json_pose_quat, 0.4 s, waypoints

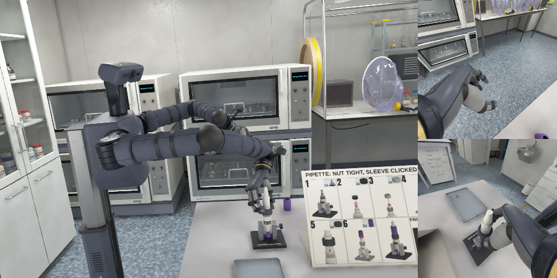R 571 -256 1032, 22 -42 -88, -88 -47 0, 34, tips 14 22 124, 24 70 126, 6 70 125, -10 43 56, -22 42 51. L 610 170 1143, 53 -22 -82, -38 -92 0, 32, tips 15 -14 125, 15 -79 126, 6 -44 74, -9 -41 66, -21 -39 59. Base. Camera 358 -1232 1554, 3 97 -25, 100 -6 -8
{"right": {"position": [0.571, -0.256, 1.032], "rotation": [0.126, 0.832, -0.499, 0.209], "gripper": 0.034, "thumb": [0.014, 0.022, 0.124], "index": [0.024, 0.070, 0.126], "middle": [0.006, 0.070, 0.125], "ring": [-0.010, 0.043, 0.056], "little": [-0.022, 0.042, 0.051]}, "left": {"position": [0.610, 0.170, 1.143], "rotation": [0.059, 0.935, -0.186, 0.296], "gripper": 0.032, "thumb": [0.015, -0.014, 0.125], "index": [0.015, -0.079, 0.126], "middle": [0.006, -0.044, 0.074], "ring": [-0.009, -0.041, 0.066], "little": [-0.021, -0.039, 0.059]}, "base": [0.000, 0.000, 0.000]}

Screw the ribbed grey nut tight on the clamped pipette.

{"right": {"position": [0.572, -0.256, 1.030], "rotation": [0.166, 0.693, -0.680, 0.173], "gripper": 0.018, "thumb": [0.017, 0.035, 0.121], "index": [0.023, 0.062, 0.123], "middle": [0.006, 0.066, 0.124]}, "left": {"position": [0.611, 0.168, 1.142], "little": [-0.021, -0.040, 0.058]}}
